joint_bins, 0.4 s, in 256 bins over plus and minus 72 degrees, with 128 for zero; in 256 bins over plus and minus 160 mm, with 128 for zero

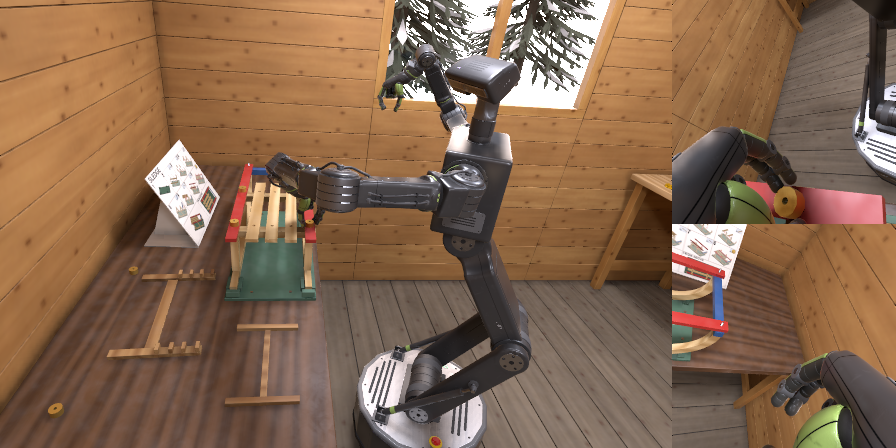R joints 85 78 -30 114 85 -114 38, 359 -403 478, 0 0 -100, 98 -18 0, 34, tips 15 22 125, 24 71 126, 6 72 126, -10 40 66, -22 39 60. L joints 98 39 -107 84 135 -73 -86, 460 141 218, 1 1 -100, 50 87 1, 31, tips 15 -24 125, 24 -69 125, 6 -70 126, -10 -40 66, -22 -39 59. Torso joints 458. Base. Camera 65 1186 831, 25 -84 -48, -94 -32 7

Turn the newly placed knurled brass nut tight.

128 128 128 128 128 128 128 92 128 128 128 128 128 128 128 128 128 128 128 128 128 128 128 149 143 103 163 103 184 210 80 128 128 128 128 128 128 128 128 128 128 128 128 128 128 128 127 128 128 128
